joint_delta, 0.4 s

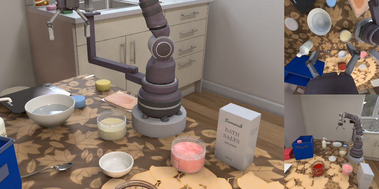R joints 36 12 0 72 -12 95 -95, 205 -144 288, 0 -3 -100, -94 34 -1, 82. Camera 645 576 492, -64 -65 -41, -71 70 1

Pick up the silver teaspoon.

R374531444570435360442487
